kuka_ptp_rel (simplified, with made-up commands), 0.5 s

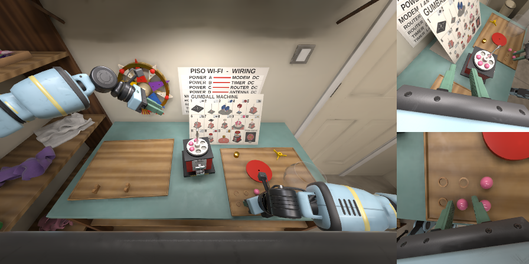R joints 66 59 -99 132 30 -67 70, 315 -221 28, 32 10 -94, 27 -96 -1, 38. L joints 104 45 -91 82 120 -53 -43, 589 165 306, 24 -67 -70, -94 -34 0, 30. Torso joints 499. Base. Head 0 44. Camera 120 0 628, 72 0 -70, 0 -100 0

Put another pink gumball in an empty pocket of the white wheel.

R: PTP_REL {A1 -0.34, A2 -0.19, A3 -0.01, A4 -0.48, A5 -0.33, A6 0.32, A7 -0.01}
R: GRIP(18.5)
